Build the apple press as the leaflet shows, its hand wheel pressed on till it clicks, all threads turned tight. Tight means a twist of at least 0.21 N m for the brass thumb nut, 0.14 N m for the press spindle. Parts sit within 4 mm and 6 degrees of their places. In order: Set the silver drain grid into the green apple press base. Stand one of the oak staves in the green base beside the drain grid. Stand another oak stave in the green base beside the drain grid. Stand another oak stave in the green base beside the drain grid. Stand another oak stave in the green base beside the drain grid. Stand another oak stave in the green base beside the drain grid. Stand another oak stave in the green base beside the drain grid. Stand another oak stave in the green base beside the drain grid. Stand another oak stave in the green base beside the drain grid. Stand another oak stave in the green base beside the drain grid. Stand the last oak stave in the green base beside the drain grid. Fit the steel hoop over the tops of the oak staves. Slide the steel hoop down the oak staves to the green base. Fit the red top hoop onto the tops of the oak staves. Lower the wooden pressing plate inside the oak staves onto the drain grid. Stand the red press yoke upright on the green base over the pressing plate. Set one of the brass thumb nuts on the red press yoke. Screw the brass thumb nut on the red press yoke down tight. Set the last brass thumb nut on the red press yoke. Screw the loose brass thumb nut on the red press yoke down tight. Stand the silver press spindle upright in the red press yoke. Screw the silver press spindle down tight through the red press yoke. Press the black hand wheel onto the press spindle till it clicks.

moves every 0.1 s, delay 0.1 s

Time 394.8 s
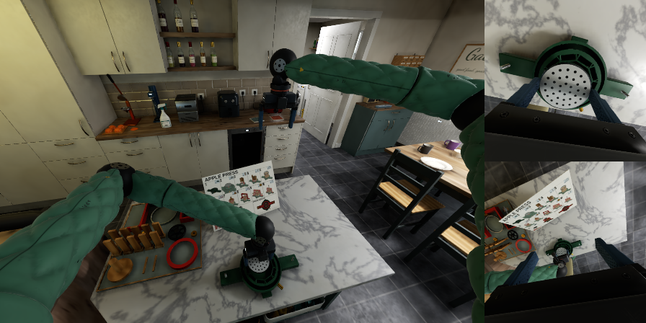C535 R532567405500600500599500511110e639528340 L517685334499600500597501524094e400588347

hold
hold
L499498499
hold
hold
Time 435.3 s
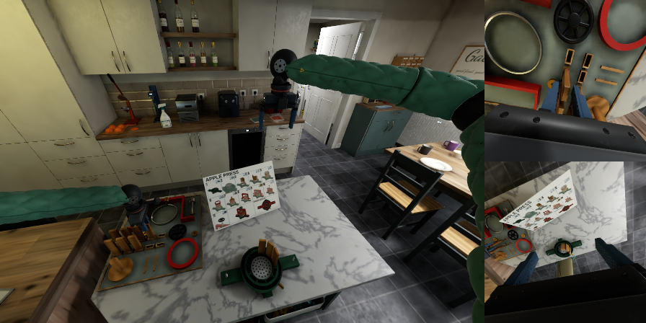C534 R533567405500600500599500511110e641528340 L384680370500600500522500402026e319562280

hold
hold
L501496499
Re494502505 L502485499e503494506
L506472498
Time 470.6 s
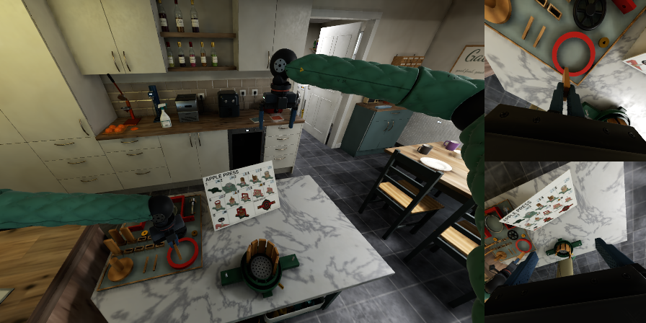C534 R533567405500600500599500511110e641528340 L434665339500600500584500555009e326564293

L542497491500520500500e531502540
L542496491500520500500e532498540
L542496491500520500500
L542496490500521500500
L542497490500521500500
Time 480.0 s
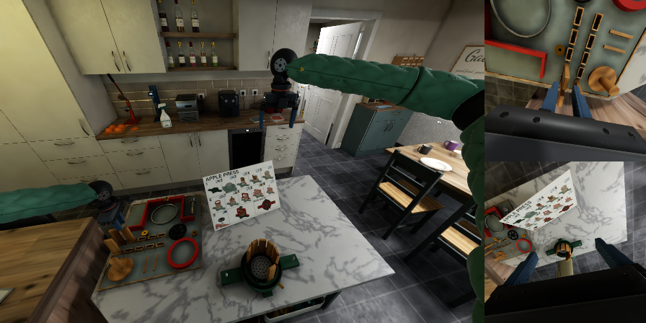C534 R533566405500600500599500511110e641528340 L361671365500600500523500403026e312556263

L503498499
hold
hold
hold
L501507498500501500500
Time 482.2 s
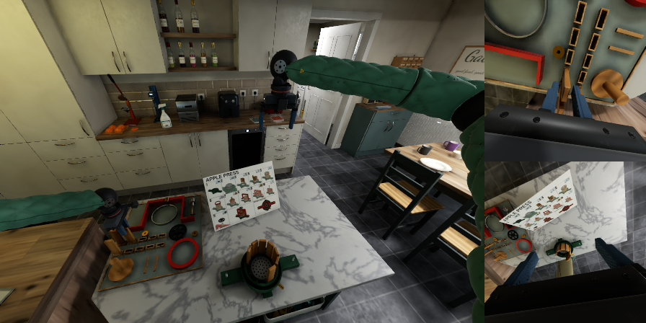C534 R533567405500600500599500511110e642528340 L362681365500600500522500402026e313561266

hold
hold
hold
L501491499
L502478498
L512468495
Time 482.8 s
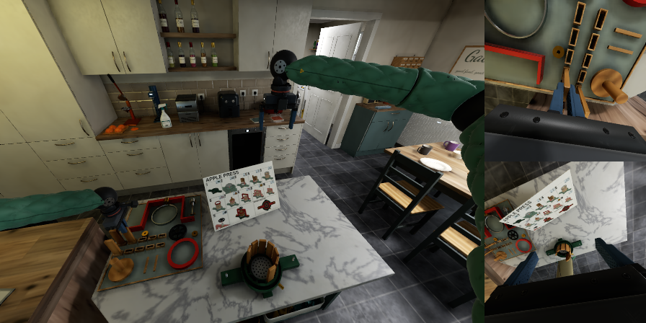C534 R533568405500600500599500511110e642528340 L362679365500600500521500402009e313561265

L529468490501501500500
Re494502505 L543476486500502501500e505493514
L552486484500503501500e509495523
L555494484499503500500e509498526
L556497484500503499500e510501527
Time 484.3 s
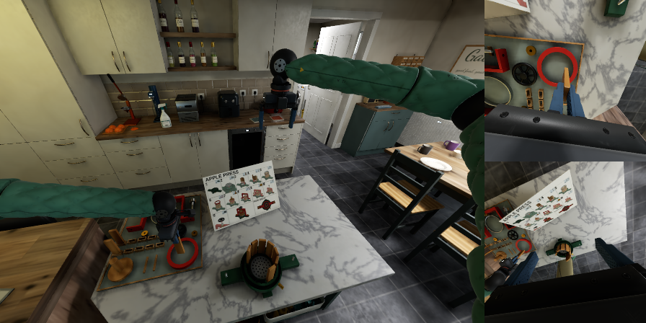C534 R533567405500600500599500511110e641528340 L435665344500600501508501400009e328558296

L555497482500503500500e537506545
L554497483500503500500
L556496483500503500500
L555497483500503499500
L554497483500503499500e545510538
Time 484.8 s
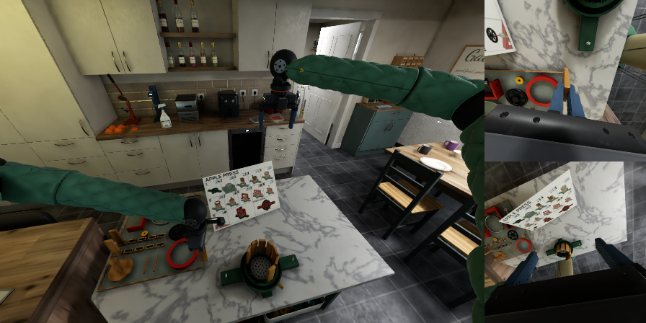C534 R533567405500600500599500511110e641528340 L463665336499600500502500400009e346562318

L553497482500503500500e549509538
L554497482500503500500e551510536
L555497482500503500500e552513533
L554497483500503499500e553509530
L553497483500503499500e554512526
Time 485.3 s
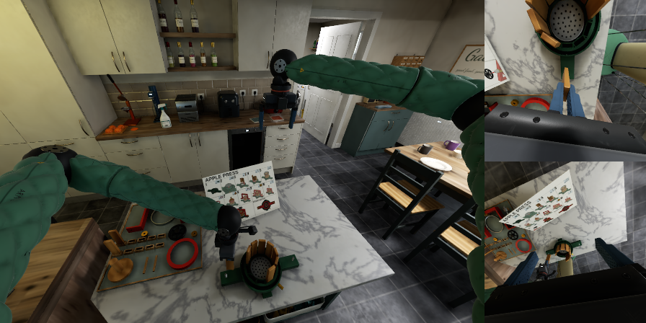C535 R533567405500600500599500511110e640528340 L491664327499600500497500400009e371567337

L553496483500503500500e556512524
L552497482500503500500e556512521
L544502485500503499500e547513515
L530510489500502499500e531513509
L514512494e516512503
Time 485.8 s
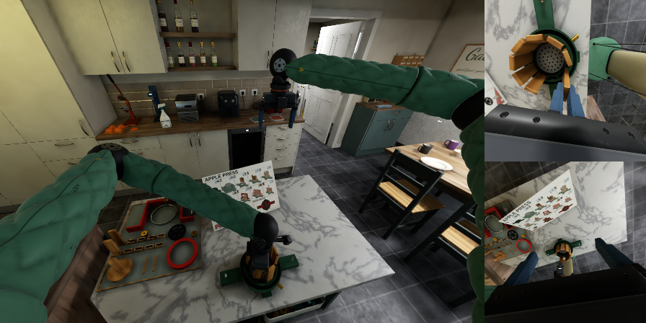C535 R532567405500600500599500511110e639527340 L516663320500600500492500400009e398571349

L504507497e505509500
hold
hold
hold
hold
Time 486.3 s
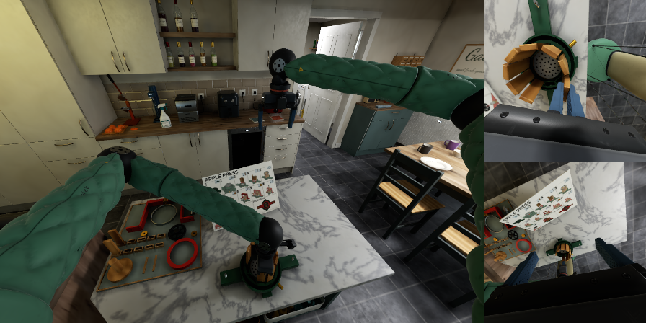C535 R532567405500600500599500511110e640527340 L518667319500600500492500400009e403575350

hold
L498500499
hold
hold
hold
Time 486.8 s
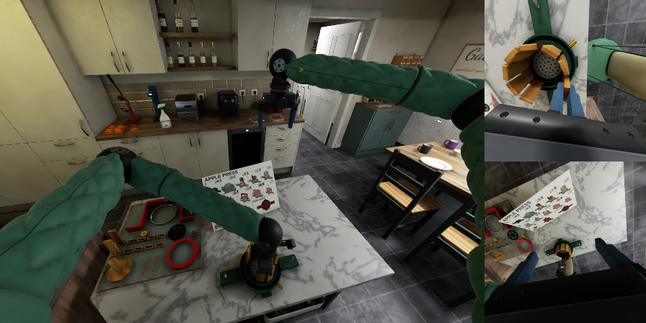C535 R532567405500600500599500511110e639527340 L518667319500600500492500400009e402575350

L499498498
L500499498
L500505498
L501510498
L500512498
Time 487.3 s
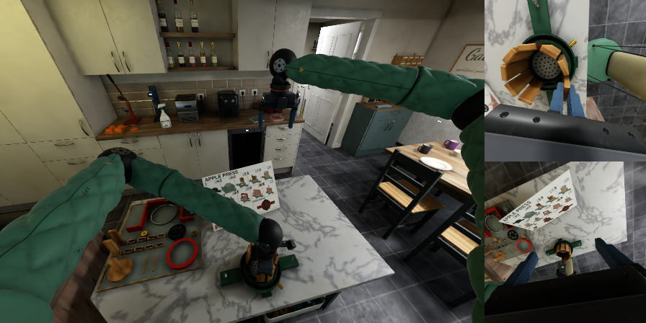C535 R532567405500600500599500511110e639527340 L518669319500600500492500400009e403576350

L500512499
L499512499
L499511499500500499500
L499506499
hold
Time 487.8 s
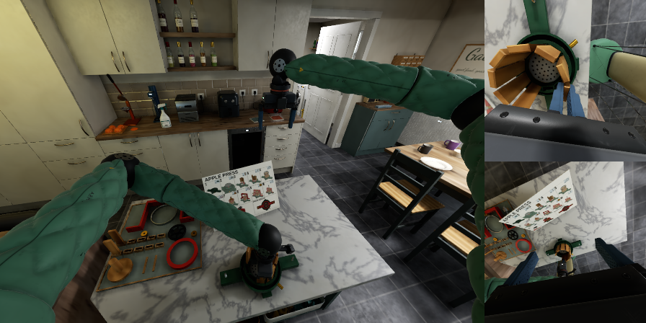C535 R532567405500600500599500511110e639527340 L518675319500600500492500400009e403580349

hold
L499500498501500500517
hold
hold
hold
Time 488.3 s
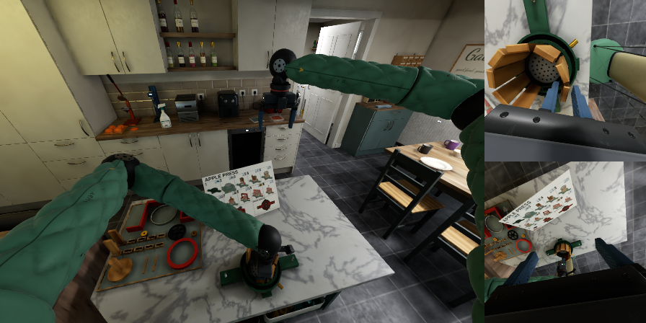C535 R532567405500600500599500511110e639527340 L518675319500600501491501400026e403581349

L499491499
L498477499
L487470501e484477499
L469474504500499500500
L453484507499497500500
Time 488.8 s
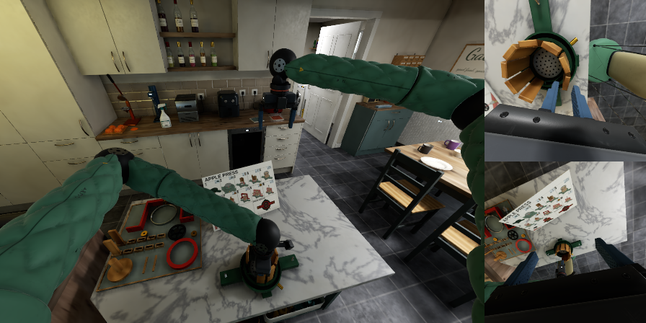C535 R532567405500600500599500511110e639527340 L515667320500600501492501400026e401575349

L444493509500497500500
L442499510500497500500
L443502509500497500500e443489472
L443502510500497501500e445487470
L444501509500497501500e445490466
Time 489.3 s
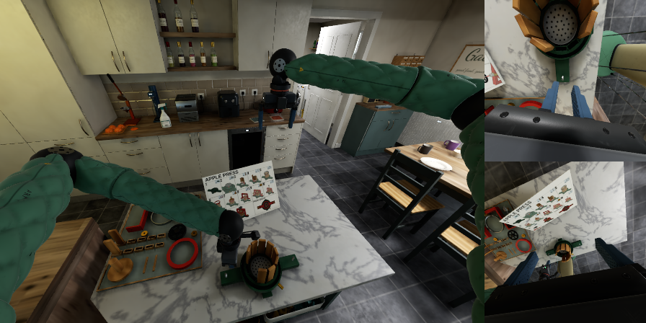C535 R533567405500600500599500511110e640527340 L488665325501600500497500400026e373569338

L444501509500497500500e447492462
L443501510500497500500e449490460
L441501510500497500500e450489457
L442501509500497500500e454491456
L442501509500497501500e458492456
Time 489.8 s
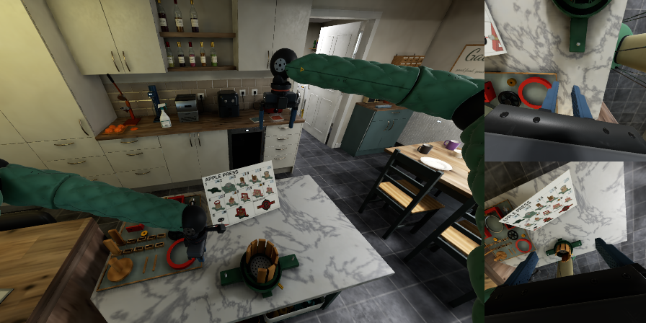C534 R533567405500600500599500511110e640528340 L459666330501600500502500400026e346563318

L444502509500497501500e463494457
L445501510500497501500e466494457
L443502510500496500500e470495456
L444500510500496500500e473492458
L445501509501497501500
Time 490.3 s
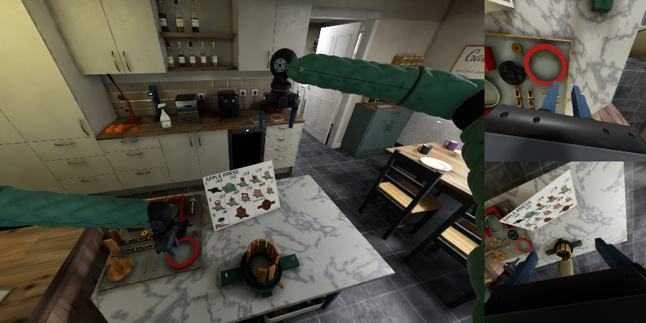C534 R533567405500600500599500511110e641528340 L430667336501600500508500400026e326559293

L444501510501497501500
L444501510500497501500
L445501510500497500500e484499466
L445501510500497500500e487499469
L445500510500497501500
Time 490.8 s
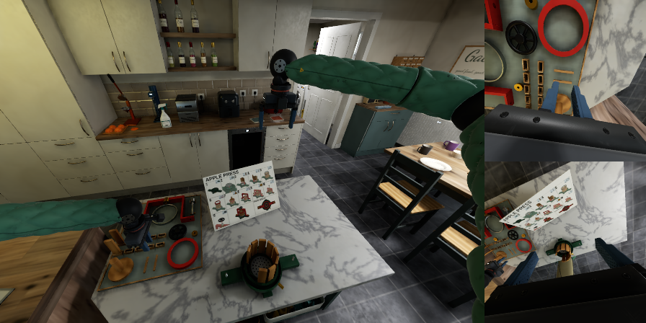C534 R533567405500600500599500511110e641528340 L401669341501600500513500401026e314558270

L445500509500497501500e491508470
L445500509500497501500
L444501510500497500500
L445500510501497500500
L445501510501497501500
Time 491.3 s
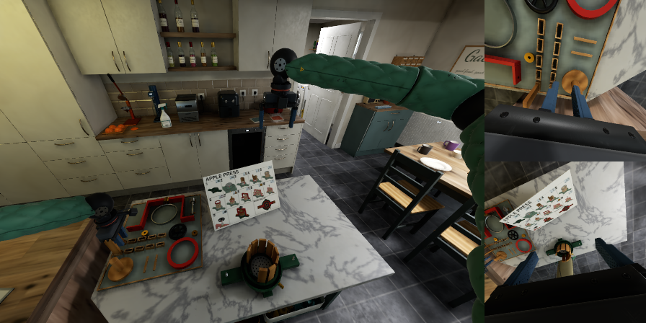C534 R533566406500600500599500511110e641528340 L372669346501600500519500402026e309559252

L451502508500497501500
L463503507e500498502
L477503504500498500500
hold
hold
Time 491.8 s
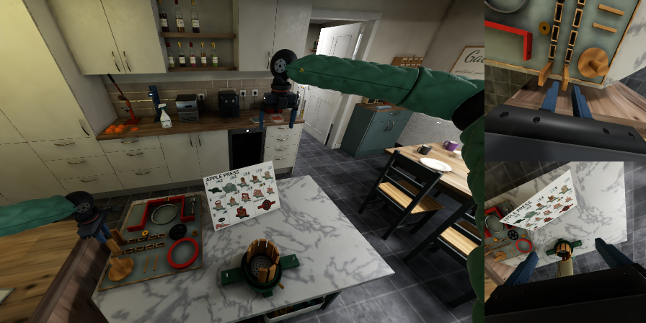C534 R534567406500600500599500511110e642528340 L353672350501600500523500403026e308560245

L502498498
hold
hold
hold
L502498499
L503498499
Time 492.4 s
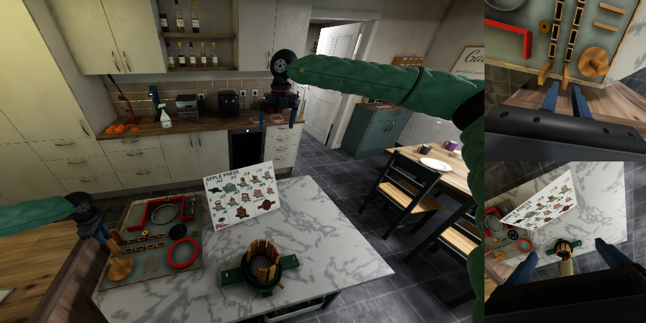C534 R533567406500600500599500511110e642528341 L353672350500600500523500403026e308560245

hold
hold
hold
L501507499
L501516499500501501500
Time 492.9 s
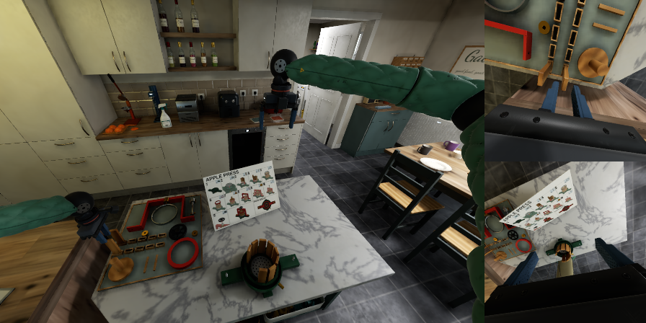C534 R533567406500600500599500511110e642528340 L353672350500600500523500403026e308560245

L501521499
L501518500
L501511500
hold
hold
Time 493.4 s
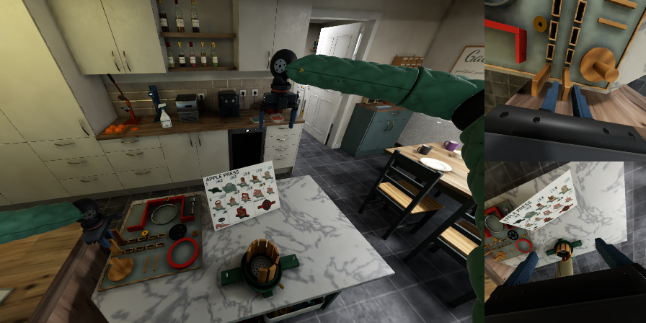C534 R533567406500600500599500511110e642528340 L353681350500600500522500402026e309562249

hold
L501498498
L501498499500500500474
hold
hold
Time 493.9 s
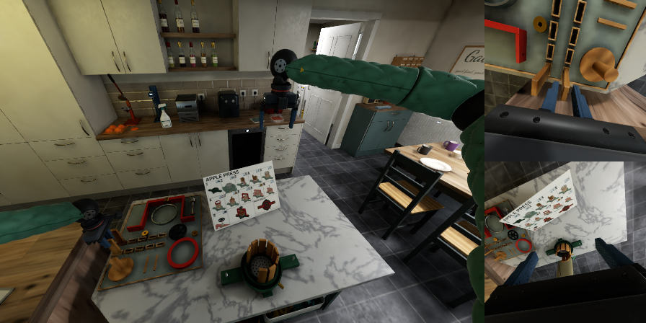C534 R533567406500600500599500511110e642528341 L353680350500600500522500402026e308562249

hold
hold
hold
L501496498
L502483498
L506469498500501500500
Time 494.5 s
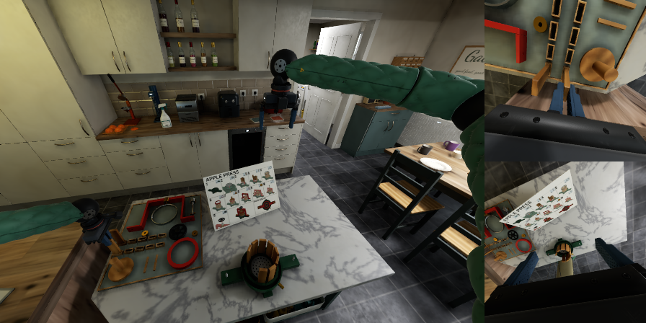C534 R533567406500600500599500511110e642528340 L353680350500600500522500402009e309562249

L522464496500504500500
L539468492500507500500e501493509
L551480490500508500500e504494521
L557490490500509500500e507497530
L560496489500510500500e509499536
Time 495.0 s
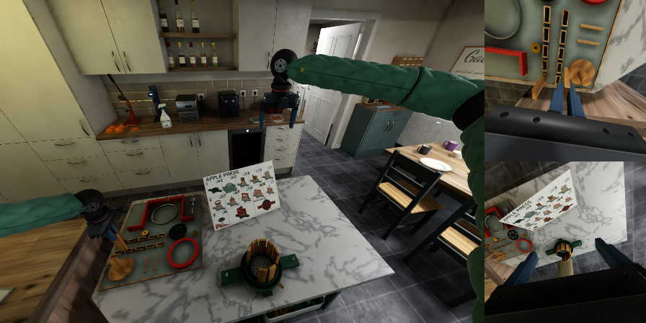C534 R534566406500600500599500511110e642528341 L369666348500600500513500401009e308559248

L560497489500510499500
L561496488500510499500
L559496488500510500500
L561496487500511500500e516500547
L561496488500510500500e519500550
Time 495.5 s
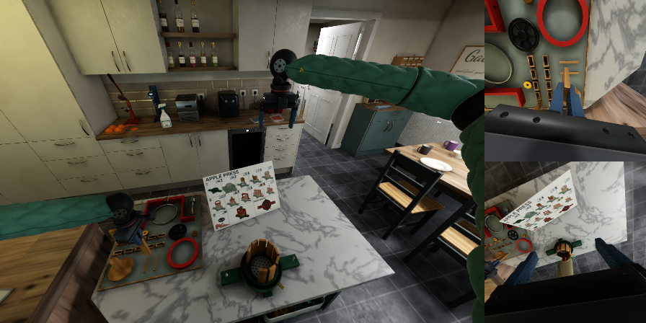C534 R533567405500600500599500511110e641528340 L399665342500600500495500400009e312559262

L561496489500510500500e522499553
L560497489499510500500
L559496489500510499500
L561496488500510499500
L559497488500510500500e534505554
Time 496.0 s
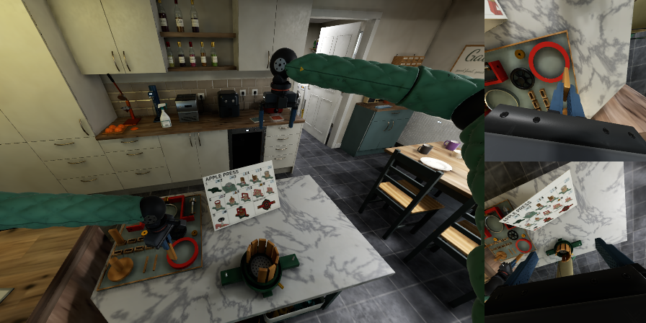C534 R533566405500600500599500511110e641527340 L429663337500600500477500403009e322559287

L560497487500510500500e540502557
L560496488500510500500
L560497489500510500500
L560496489500511500500
L559497488500510499500e552507547
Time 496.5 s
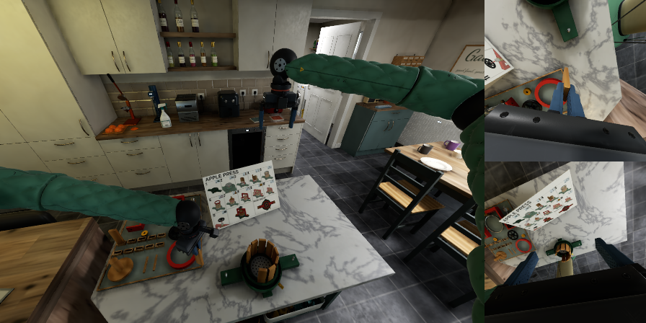C534 R533567405500600500599500511110e641527340 L460662332500600500460500408009e341562313

L559497488500510499500
L559496488500510499500
L559496488500510500500
L557497488500510500500
L558497488500510499500e561506531
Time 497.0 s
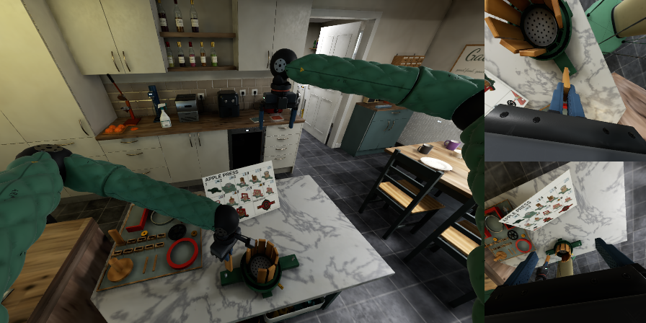C535 R533567405500600500599500511110e640527340 L490662326500600500444500417009e369566336

L555499489500510499500
L541508492500507499500
L523517494500504500500
L508514496
L500505498
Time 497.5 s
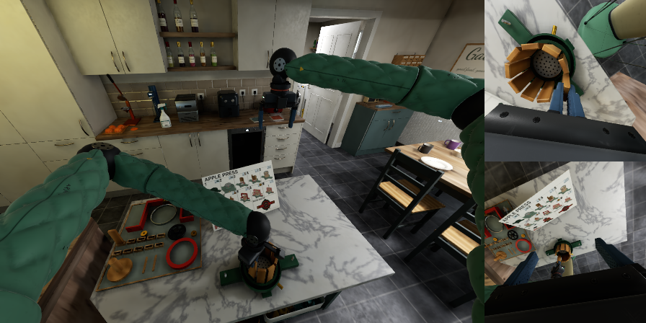C535 R532567405500600500599500511110e639527340 L510666323500600500434499425009e393570347

hold
hold
hold
hold
L499499499
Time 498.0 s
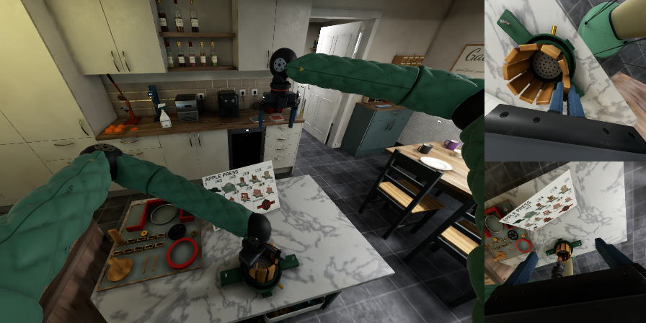C535 R533566405500600500599500511110e640527340 L510666323500600500434500425009e395571348

L498499499
hold
hold
hold
hold
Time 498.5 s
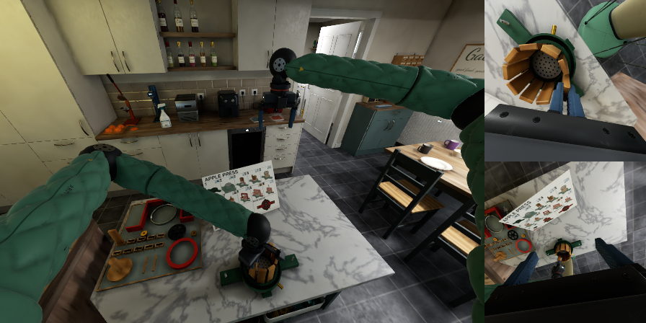C535 R532566405500600500599500511110e640527340 L510666323500600500434500425009e394571348

L500505499
L500511498500499499500
L499514498
L498512498
L499511499
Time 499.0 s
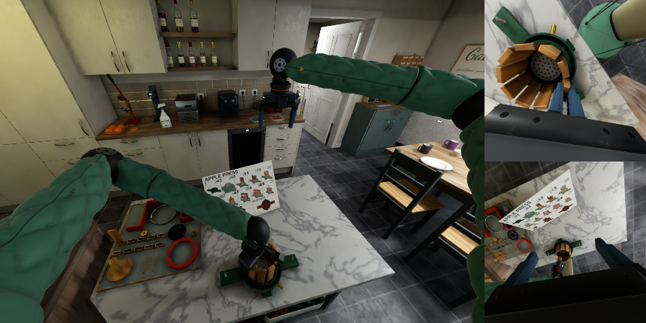C535 R532566405500600500599500511110e640527340 L510670323501600500435500424009e394574347

L499511499
L500506499
hold
hold
hold
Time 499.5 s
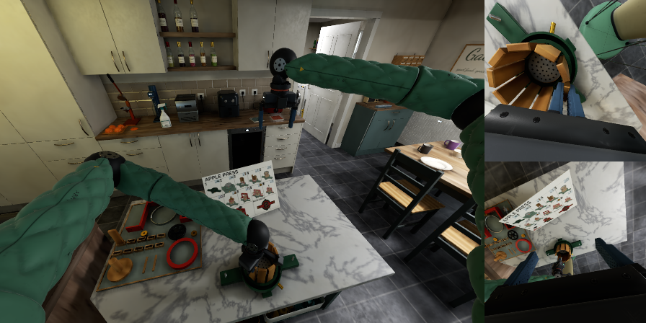C535 R533566405500600500599500511110e640527340 L510674323500600500435500424009e394577347

L499500499500500500517
hold
hold
hold
L499491498
L498477498
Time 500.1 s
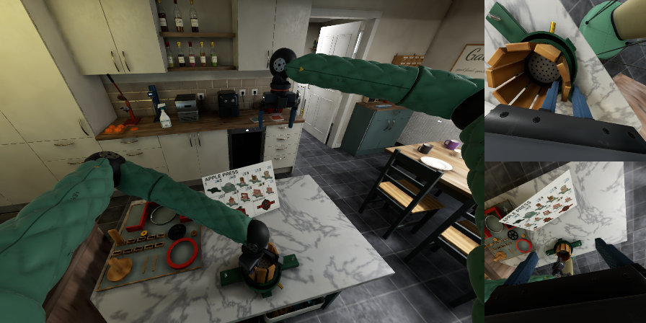C535 R532567405500600500599500511110e640527340 L510675323500600500435500424026e394577347

L488469501501498500500
L472471506500495500500e467476490
L456481510500493500500
L447491511500492500500
L444500511500491500500
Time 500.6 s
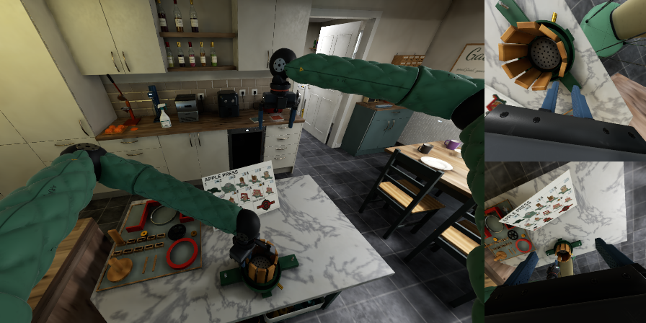C535 R532567405500600500599500511110e639527340 L500664325500600500440500420026e382568343

L444502512500491500500
L446501513500491500500e450492467
L446501513500491500500e452490465
L445501513500491501500
L444502512500491501500
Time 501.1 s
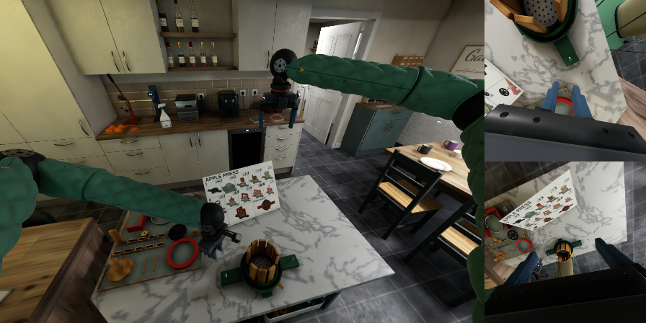C535 R533567405500600500599500511110e641528340 L473664332501600500453500412026e355564326

L444502512500490500500
L444502512500490500500
L445502512500491500500e465494460
L445501513500491501500e469492462
L445501514500491501500e473495463
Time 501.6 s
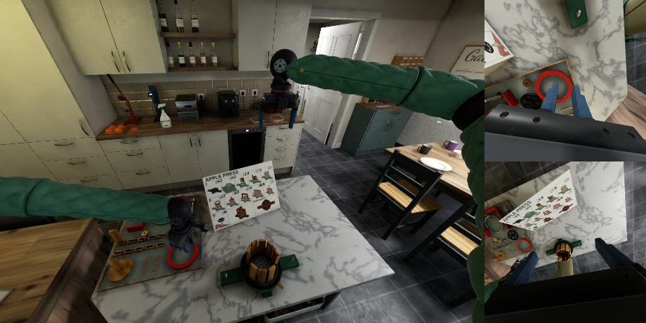C534 R533567405500600500599500511110e641528340 L445666339501600500468500405026e333562304

L446501513500491501500e475498463
L446502512501491500500e479500464
L447500512501491500500e481498466
L446501513500491501500e484498470
L446501513500491501500e487500473
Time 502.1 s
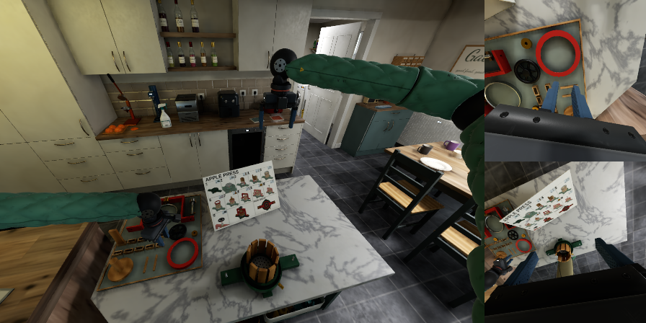C534 R533567405500600500599500511110e641528340 L416667346501600500484500401026e320559282

L446501513500491500500e489499475
L447502512500491500500e491500478
L447501513500491501500e493500482
L446501513500491501500e493501482
L446500513501491501500e495502485
